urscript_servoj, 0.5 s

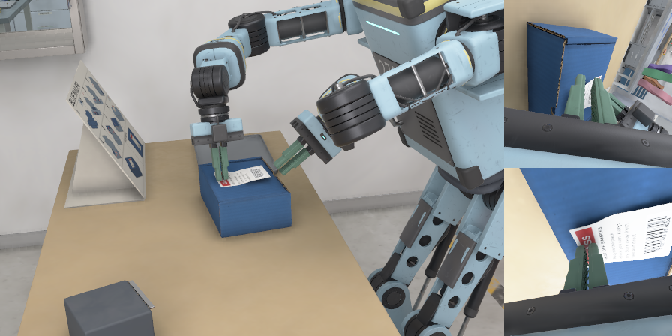R joints 104 17 -94 81 90 -69 -27, 530 -5 895, 0 26 -97, -100 0 0, 4. L joints 101 21 -112 136 17 -106 26, 410 71 925, 81 0 -59, 59 -1 81, 10. Torso joints 447. Base. Camera 809 1463 1487, -22 -91 -36, -97 25 -5
servoj([1.8155, 0.2972, -1.6405, 1.4156, 1.5782, -1.2069, -0.4654]) # right
rq_move(246) # right
servoj([1.7712, 0.3699, -1.9547, 2.3677, 0.3014, -1.8529, 0.4520]) # left
rq_move(232) # left
set_torso([0.447])
set_base([0.000, 0.000, 0.0000])

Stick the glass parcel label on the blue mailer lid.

servoj([1.7959, 0.2908, -1.6503, 1.3966, 1.5751, -1.1978, -0.4776]) # right
rq_move(239) # right
servoj([1.8952, 0.7730, -1.9226, 2.4202, 0.5139, -1.4910, 0.2412]) # left
set_torso([0.448])
set_base([0.000, 0.000, -0.0001])
